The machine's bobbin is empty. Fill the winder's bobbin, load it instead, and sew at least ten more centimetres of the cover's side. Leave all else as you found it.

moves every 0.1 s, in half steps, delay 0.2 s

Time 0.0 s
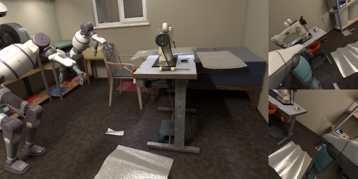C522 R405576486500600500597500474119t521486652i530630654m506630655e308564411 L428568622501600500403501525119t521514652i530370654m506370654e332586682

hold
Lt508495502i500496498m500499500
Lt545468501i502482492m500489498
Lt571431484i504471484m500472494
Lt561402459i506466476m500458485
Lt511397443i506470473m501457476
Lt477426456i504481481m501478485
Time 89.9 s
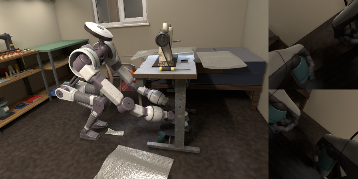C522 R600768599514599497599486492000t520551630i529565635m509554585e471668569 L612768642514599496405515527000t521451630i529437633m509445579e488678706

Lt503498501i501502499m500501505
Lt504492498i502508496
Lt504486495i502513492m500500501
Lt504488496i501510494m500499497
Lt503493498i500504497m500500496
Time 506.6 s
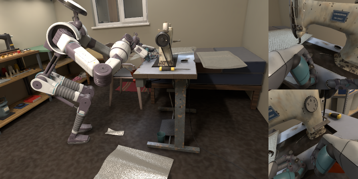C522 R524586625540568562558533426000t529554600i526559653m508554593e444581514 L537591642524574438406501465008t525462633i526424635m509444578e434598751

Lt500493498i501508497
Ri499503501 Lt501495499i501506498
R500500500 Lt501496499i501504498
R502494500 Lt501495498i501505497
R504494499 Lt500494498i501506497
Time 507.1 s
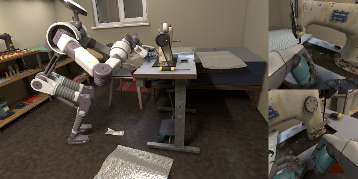C522 R524586625540568562558533426000t529554600i526559654m508554593e444580514 L537591642524574438406501465008t525463634i527424635m509444578e434598751

R505496497i500501500 Lt500492497i501507497
R503500497i500498500 Lt500491497i501509497
R502502499 Lt501490496i502510496
hold
hold
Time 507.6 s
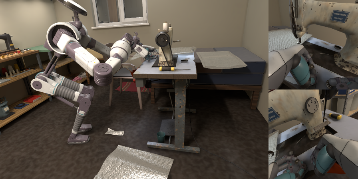C522 R524585625539568562558533426000t529555600i526561654m508554593e445580514 L537591642524574438406501465008t525462633i527425635m509444578e434598751

Lt500494498i501506497
Lt500496499i500504498
hold
R500502500
R500506500 Lt500494498i501506498
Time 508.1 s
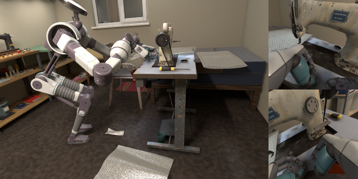C522 R524585625539568562558533426000t529554600i526560654m508554593e445580514 L537591642524574438406501465008t525463633i526424635m509444578e434598751

R500508500
hold
Li501506497
Lt500493498i501507497
Lt500496499i501504498
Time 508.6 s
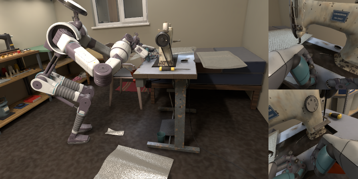C522 R524586625539568562558533426000t529554600i526560654m508554593e444581514 L537591642524574438406501465008t525463633i526424635m509444578e434598751

Lt500494498i501506498
Lt500493498i501507497
R500502500 Lt500492497
Ri500499500 Lt501491497i502509496
Lt501490497
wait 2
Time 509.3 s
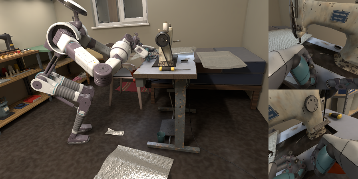C522 R524586625539568562558533426000t529554600i526559654m508554593e444581514 L537591642524574438406501465008t525462633i527424635m509444578e434598751

Lt500491497
R500502500
R500504500
hold
hold
hold
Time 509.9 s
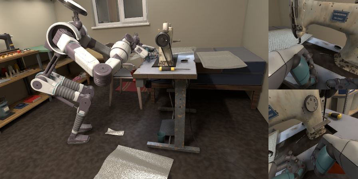C522 R524587625539568562558533426000t529555600i526558653m508554593e444581514 L537591642524574438406501465007t525462633i527424635m509444578e434598751

R502504500
R502506500
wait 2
R487486501
R477468503498498500500 Lt501492497
R478464505490488498500e510474494
R486478507484476498500e509466488
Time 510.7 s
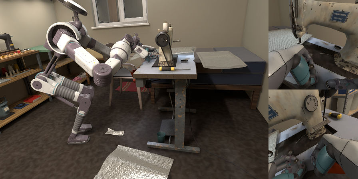C522 R523585625539568562558533426000t529555600i526559653m508554593e444580514 L537591642524574438406501465007t525462633i527424635m509444578e434598751

R495490505480468497500
R501496504478466497500 Li501507497
R502496507478466497500 Li501508496
R502496507478466497500 Lt501491497i501509496
R501496506480466497500
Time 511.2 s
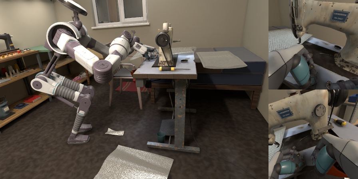C522 R520581626528577558575521437000t529555600i526559653m508554593e446573511 L537591642524574438406501465007t525462633i527424635m509444578e434598751

R501496506480466497500
R500496508478466497500e508472492
R500496508479466495500e508470494 Lt500493498i501507497
R500496508479466495500 Lt500494498
R501498506480466497500 Lt500493497
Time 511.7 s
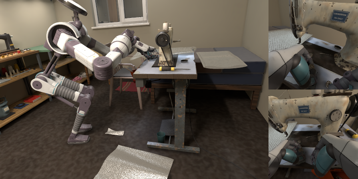C522 R519580628513587547592507461000t529555600i526559653m508554593e448566510 L537591642524574438406501465007t525462633i527424635m509444578e434598751

R505498505480466497500 Lt501492497
R508500502480466497500 Lt501491497i502508497
R511500498478466497500 Li502509496
R513500497478466497500 Lt501490497
R515500497480466497500 Li501509496
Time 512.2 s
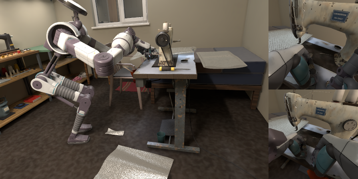C522 R520580629504594534599501487000t529555600i526559653m508554593e450562510 L537591642524574438406501465007t525462633i527424635m509444578e434598751

R515504499480468497500e512478503 Lt501491497
R515502497479468495500e512476503
R513502499479466495500
R513500497480466497500
R513502499480468497500 Lt500493498i501507497
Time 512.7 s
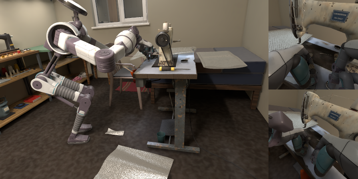C522 R524581627500599513598498520000t529555600i526559653m508554593e453556511 L537591642524574438406501465007t525462633i527424635m509444578e434598751

R511502498482474498500 Lt500494498i501506497
R508502500486480497500 Lt500493498i501507497
R505500497492488498500 Lt500491497i501508497
Li502509496
hold
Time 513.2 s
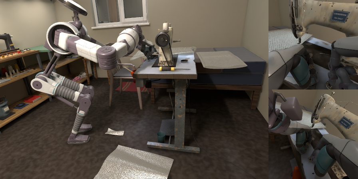C522 R526581626500600500592500539000t529555600i526559653m508554593e456554513 L537591642524574438406501465008t525462633i526424635m509444578e434598751

hold
hold
Rt500501505i498510503
Rt498490535i497527505
Rt494461552i496552502
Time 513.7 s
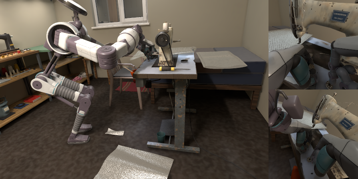C522 R526581626500600500592500540000t529555600i526560654m508554593e456553513 L537591642524574438406501465007t525462633i527424635m509444578e434598751

Rt493440542i497552499
Rt495444516
Rt498471501i500524495
Rt499487497i500513496
hold
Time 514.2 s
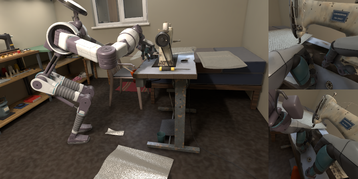C522 R526581626500600500592500540073t522494654i521619656m508554593e456553513 L537591642524574438406501465007t525462633i527424635m509444578e434598751

hold
Rt500504501i500498500
Rt500509501i500494500
Rt500511501i500493500
Rt500511500i500492499
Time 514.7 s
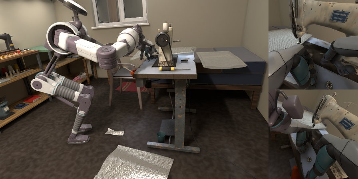C522 R526581626500600500592500540078t521489652i522621655m508554593e456553513 L537591642524574438406501465007t525462633i527424635m509444578e434598751

Rt500510500i500491499
Rt500510500i500490500
Rt500510500i500490496
Rt500510495i500490490
Rt502511488i502491486
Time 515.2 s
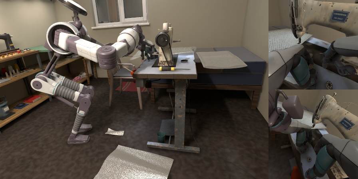C522 R526581626500600500592500540053t521507653i522607654m508554593e456553513 L537591642524574438406501465007t525462633i527424635m509444578e434598751

Rt502509484i502492485
Rt502506487i503492491
Rt501506491i502491496
Rt500508496i501491499
Rt500510498i500495500
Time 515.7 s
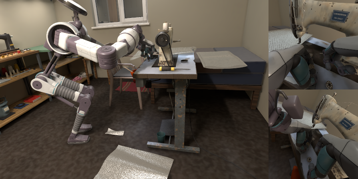C522 R526581626500600500592500540028t524523635i525588635m508554593e456553513 L537591642524574438406501465007t525462633i527424635m509444578e434598751

Rt500499501i500499500
Rt501504498i501493497m500500497
Rt500500499i500499500m500501500
Rt500504500m500500501
Rt500501500i500500501m500500501
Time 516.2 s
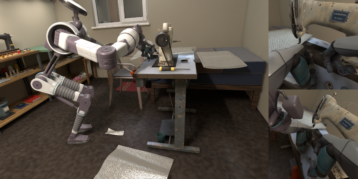C522 R526581626500600500592500540016t525531633i526580634m508554591e456553513 L537591642524574438406501465007t525462633i527424635m509444578e434598751

Rt500506499i501494498m500500497
Rt500502500i500501500m500500501
Rm500500501
Rm500500502
hold
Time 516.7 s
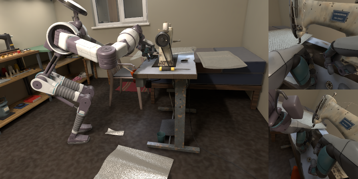C522 R526581626500600500592500540012t524535633i526580634m508554592e456553513 L537591642524574438406501465007t525462633i527424635m509444578e434598751

Lt502492497i501508496
hold
hold
Lt501492497i501507497
Lt500495498i500504498
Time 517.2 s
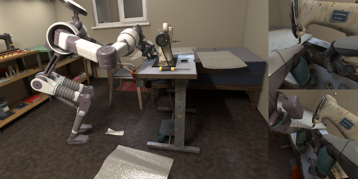C522 R526581626500600500592500540014t524534633i526583635m508554593e456553513 L537591642524574438406501465007t526462633i527424635m509444578e434598751

Lt500496499i500504499
hold
hold
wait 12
R504520501502500500500
R506536501
